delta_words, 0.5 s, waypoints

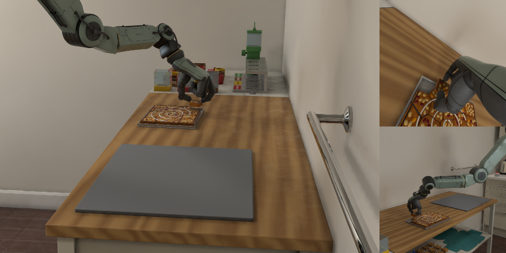R 29 466 2025, 0 100 -1, 97 0 -26, 20, tips 23 29 129, 23 82 131, 8 54 76, -13 52 68. Base. Camera 513, 0 26 96, 100 -1 0

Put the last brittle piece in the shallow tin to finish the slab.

R right 6 down 11 away 40 tipaway 1 ccw 8 close 15t500505498i501494498m500500500r500500500 B500500500
